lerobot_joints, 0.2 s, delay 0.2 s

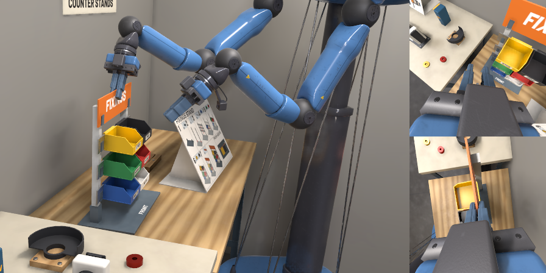R joints -3 47 70 20 -94 -39, 748 -109 387, 35 35 -87, 73 -68 2, 7. L joints -10 22 105 0 -80 -12, 679 109 373, 72 -13 -68, -31 -94 -15, 22. Torso joints 781. Base. Camera 1274 1125 695, -55 -78 -30, -83 55 8
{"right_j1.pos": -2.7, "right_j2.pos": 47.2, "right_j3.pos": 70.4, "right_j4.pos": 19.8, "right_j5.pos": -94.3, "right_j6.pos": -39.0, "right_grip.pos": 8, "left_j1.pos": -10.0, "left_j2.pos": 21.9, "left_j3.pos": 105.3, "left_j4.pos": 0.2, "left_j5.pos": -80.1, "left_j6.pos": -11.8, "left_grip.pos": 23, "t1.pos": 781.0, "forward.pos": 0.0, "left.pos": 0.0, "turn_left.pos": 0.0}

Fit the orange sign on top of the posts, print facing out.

{"right_j1.pos": -2.7, "right_j2.pos": 47.2, "right_j3.pos": 70.5, "right_j4.pos": 19.8, "right_j5.pos": -94.2, "right_j6.pos": -39.0, "right_grip.pos": 22, "left_j1.pos": -10.0, "left_j2.pos": 21.9, "left_j3.pos": 105.4, "left_j4.pos": 0.2, "left_j5.pos": -80.2, "left_j6.pos": -11.8, "left_grip.pos": 23, "t1.pos": 781.0, "forward.pos": -0.1, "left.pos": -0.1, "turn_left.pos": 0.0}
